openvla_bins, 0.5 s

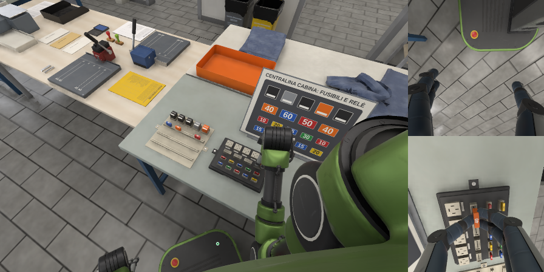R 232 105 760, -6 64 77, -47 66 -59, 2, tips 0 -10 144, 12 10 146, -12 10 147. L -272 576 740, -4 53 85, 24 83 -51, 126, tips 0 75 145, 12 -74 147, -12 -74 147. Base. Head -21 56. Camera 1566, 0 -56 -83

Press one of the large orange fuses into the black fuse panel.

128 130 133 126 127 127 0 128 128 128 128 128 128 128 128 128 128 128 128 128 128 128 255 128 128 128 128 128 128 128 128 128 128 128 128 128 128
